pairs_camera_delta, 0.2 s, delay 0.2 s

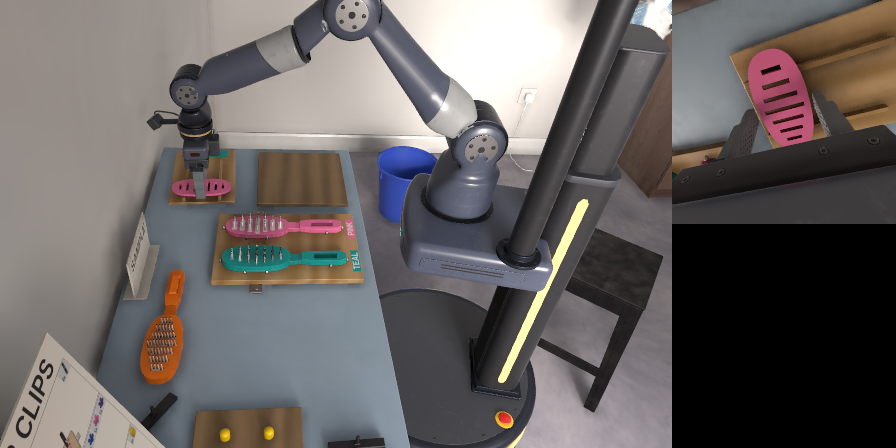R -293 -89 1162, -7 77 63, -14 -63 76, 66. Base. Camera 717, 8 -77 -63

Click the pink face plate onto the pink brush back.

position x=+1 y=+0 z=+0 grip=-40
